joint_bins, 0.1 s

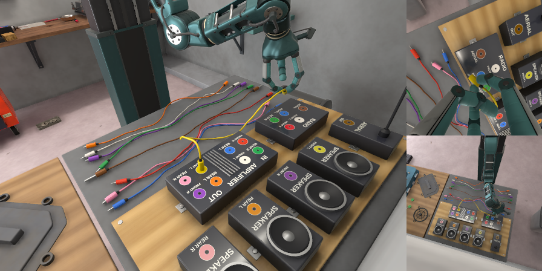R joints -16 19 96 42 -112 82, 466 184 120, 21 9 -97, 59 -81 5, 20, tips 0 29 104, 12 7 151, -11 6 150. Torso joints 747. Base. Camera 791 -368 436, -63 48 -61, 65 76 -8

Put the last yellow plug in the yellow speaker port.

127 136 120 109 127 115 10 128 128 128 128 128 128 128 128 128 128 128 128 128
